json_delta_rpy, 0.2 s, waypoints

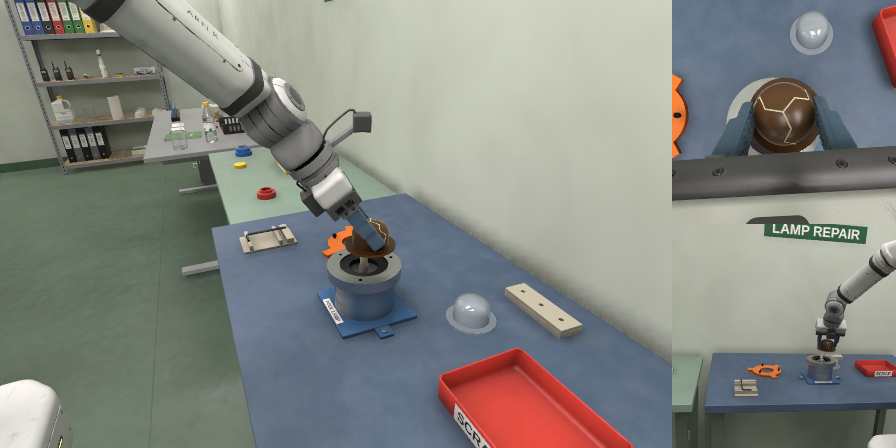R 620 180 150, 55 -12 -82, -20 -98 1, 54. Camera 385 -311 419, 31 85 -42, 93 -36 -4

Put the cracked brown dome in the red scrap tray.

{"arm": {"position": {"x": 14.0, "y": -55.3, "z": 5.7}, "rotation": {"roll": 0.0, "pitch": 0.0, "yaw": -5.0}, "grip": 0.47}}
